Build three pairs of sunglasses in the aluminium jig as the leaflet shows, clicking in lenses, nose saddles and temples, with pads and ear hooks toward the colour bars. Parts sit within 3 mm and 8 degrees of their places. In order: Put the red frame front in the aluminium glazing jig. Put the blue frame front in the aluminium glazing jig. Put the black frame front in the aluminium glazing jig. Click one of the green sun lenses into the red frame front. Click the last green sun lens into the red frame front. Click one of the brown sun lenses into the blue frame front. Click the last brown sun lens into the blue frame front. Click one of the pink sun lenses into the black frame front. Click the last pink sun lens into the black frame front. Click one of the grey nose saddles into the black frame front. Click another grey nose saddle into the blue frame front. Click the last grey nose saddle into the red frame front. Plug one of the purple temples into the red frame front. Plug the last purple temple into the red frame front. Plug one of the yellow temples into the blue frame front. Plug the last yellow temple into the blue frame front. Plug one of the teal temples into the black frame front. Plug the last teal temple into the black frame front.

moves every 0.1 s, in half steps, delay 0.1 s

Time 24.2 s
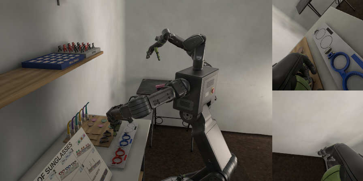C520 R538585668501600499423501563096t515488623i521606624m504606625r487607622l472604602e621570679 L470684543488599503482501402020t517478607i517429608m506456573r490460563l479461557e506601463

L439502514497500486500r500500502l500500502e461530546
L458502509r500500502
L474500505
L490500502
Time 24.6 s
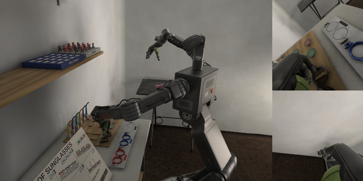C520 R538585668501600499423501563096t515488623i521606624m504606625r487607622l472604602e622570679 L456685546499600501481501402019t517477607i517429608m506456574r490460565l478461559e498609473

hold
L502498499500500500500
hold
L503498501
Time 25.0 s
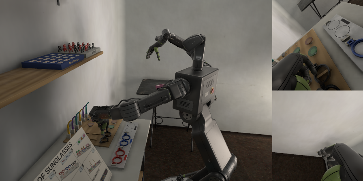C520 R538585668501600499423501563096t515488623i521606624m504606625r487607622l472604602e622570679 L455685547499600501482501402019t517477607i517429608m506456574r490460566l478461559e497610474

hold
hold
L503518501
L503538501500498500500
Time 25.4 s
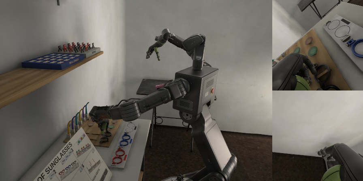C520 R538585668501600499423501563096t515488623i521606624m504606625r487607622l472604602e621570679 L455685547499600501482501402019t517477607i517429608m506456574r490460566l478461559e497610474

L504544501
L503538501
L502522499
hold
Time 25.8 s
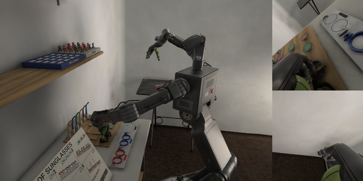C520 R538585668501600499423501563096t515488623i521606624m504606625r487607622l472604602e621570679 L455694547500600501483501402019t517477607i517429608m506456574r490460566l478461559e496613476

hold
hold
Lt501496500i501505500
hold
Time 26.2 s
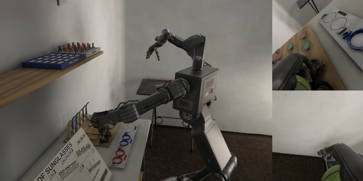C520 R538585668501600499423501563096t515488623i521606624m504606625r487607622l472604602e622570679 L455695547499600501482501402019t517477606i517429608m506456574r490460566l478461559e496614476

Li500505500
Lt500498500i500505500
Lt500498500i500505500
Lt500498500i501505500
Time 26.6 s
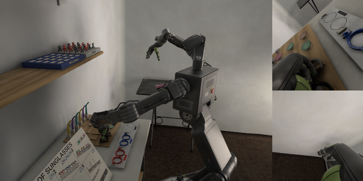C520 R538585668501600499423501563096t515488623i521606624m504606625r487607622l472604602e621570679 L455695547499600501483501402012t517472607i518436608m506456574r490460566l478461559e496614476

Lt500501499i500501499
Lt500498498i501503498m500500498r500500498l501499498
Lm500500497r500500497
Lt500496499i500504499m500500497l501499497
